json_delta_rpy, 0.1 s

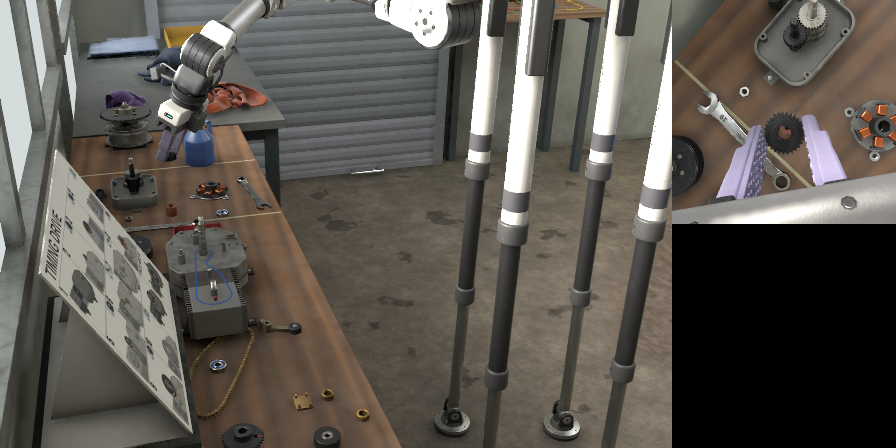R 780 -3 137, 39 -16 -91, -38 -92 0, 32. Base. Camera 491 1485 690, -3 -90 -43, -100 3 0

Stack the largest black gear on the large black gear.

{"arm": {"position": {"x": 19.1, "y": -14.2, "z": -1.8}, "rotation": {"roll": 0.0, "pitch": -0.4, "yaw": -2.4}, "grip": 0.01}}
